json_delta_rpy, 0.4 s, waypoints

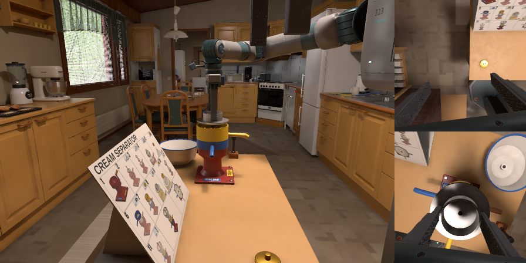R 552 -362 262, 0 0 -100, -1 -100 0, 79. L 554 320 494, 0 0 -100, 0 -100 0, 128. Base. Camera 674 667 449, -6 -97 -24, -100 6 -1

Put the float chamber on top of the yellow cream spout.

{"right": {"position": {"x": -0.5, "y": 0.5, "z": -4.2}, "rotation": {"roll": 0.1, "pitch": 0.0, "yaw": 0.3}, "grip": 0.54}, "left": {"position": {"x": 0.4, "y": -0.1, "z": -0.2}}, "base": {"forward": 0.2, "left": -0.1, "turn_left": 0.0}}
